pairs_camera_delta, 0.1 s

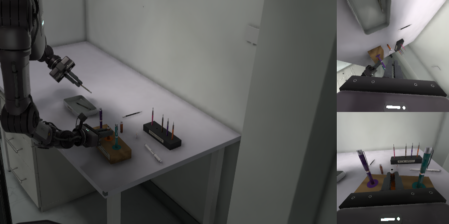R -240 80 1734, 69 -10 71, 69 38 -62, 10. L -395 -127 1903, 76 64 -8, 65 -74 18, 5. Base. Camera 998, 6 -87 -48

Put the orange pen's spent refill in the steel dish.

R: position x=+0 y=+0 z=+1 rotation rx=+0.3 ry=-0.2 rz=+0.0 grip=-9 | L: position x=-15 y=+7 z=+48 rotation rx=-10.1 ry=-11.4 rz=+6.9 grip=-5 | base forward=+0 left=+0 turn_left=+0.0
